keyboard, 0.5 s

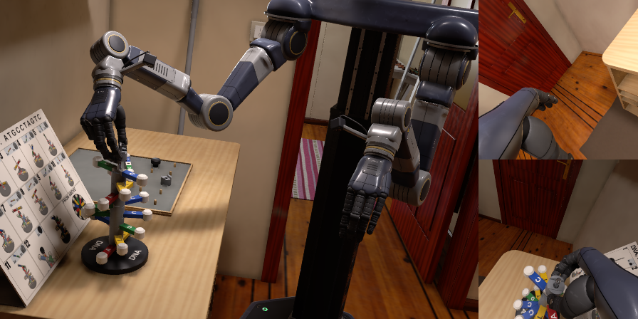R -208 408 1042, 33 94 -8, -23 0 -97, 24, tips 14 27 124, 23 66 125, 6 66 125, -10 42 56, -22 41 51. L 291 466 952, 0 100 0, 41 0 91, 96, tips 15 12 123, 21 -106 124, 4 -106 125, -13 -107 122, -28 -104 102. Base. Camera 1417, 4 35 93, 99 -12 0

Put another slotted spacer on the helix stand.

R> f22 q5 x15
